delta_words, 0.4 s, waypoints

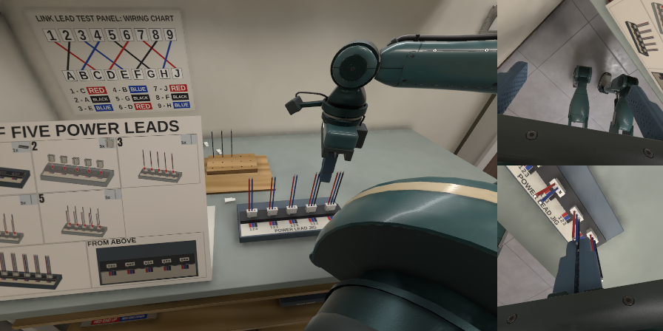R 158 267 346, 0 100 0, 26 0 97, 1. L -463 136 71, 0 100 0, 73 0 68, 110. Base. Head -43 35. Camera 405, 0 57 82, 100 0 0

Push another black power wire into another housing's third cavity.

R down 9 tipaway 0 close 1 L right 0 tipaway 0
